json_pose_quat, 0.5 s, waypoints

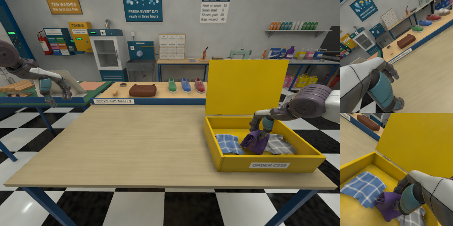R 715 -423 110, -6 0 -100, 100 1 -6, 9, tips 18 49 152, 34 76 154, 9 80 154. L 801 521 253, 0 0 -100, -100 1 0, 60, tips 21 -18 153, 34 -98 154, 9 -98 154. Base. Head 0 32. Camera 247 0 519, 85 0 -52, 0 -100 0
{"right": {"position": [0.715, -0.423, 0.110], "rotation": [0.020, -0.703, -0.711, 0.023], "gripper": 0.009, "thumb": [0.018, 0.049, 0.152], "index": [0.034, 0.076, 0.154], "middle": [0.009, 0.080, 0.154]}, "left": {"position": [0.801, 0.521, 0.253], "rotation": [0.003, 0.705, -0.709, -0.001], "gripper": 0.060, "thumb": [0.021, -0.018, 0.153], "index": [0.034, -0.098, 0.154], "middle": [0.009, -0.098, 0.154]}, "base": [0.000, 0.000, 0.000], "head": [-0.001, 0.550]}

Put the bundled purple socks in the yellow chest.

{"right": {"position": [0.773, -0.423, 0.063], "rotation": [0.042, -0.704, -0.708, 0.043], "gripper": 0.000, "thumb": [0.024, 0.069, 0.144], "index": [0.032, 0.065, 0.151], "middle": [0.008, 0.071, 0.150]}, "left": {"index": [0.034, -0.099, 0.154]}, "head": [-0.003, 0.550]}
